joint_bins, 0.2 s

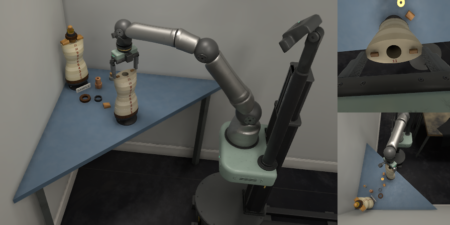R joints -3 32 -23 66 12 84 28, 618 -103 306, 0 0 -100, -71 -70 0, 109. Torso joints 393. Base. Camera 352 1249 1364, 3 -72 -69, -99 -9 6

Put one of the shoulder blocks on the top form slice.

135 127 132 121 130 130 111 253 128 128 128 128
